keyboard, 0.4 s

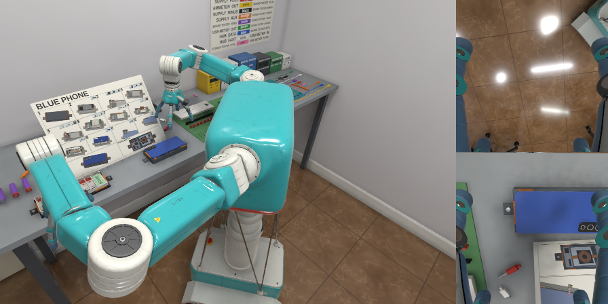R -189 573 948, -1 100 0, -100 -1 4, 126, tips 0 -73 123, 73 0 123, 0 73 123, -73 0 123. L -361 574 425, 0 100 0, 19 0 98, 126, tips 0 73 123, 73 0 123, 0 -73 123, -73 0 123. Base. Camera 729, 3 62 79, 100 -6 0

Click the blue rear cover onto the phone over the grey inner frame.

R> d36 r1 w32
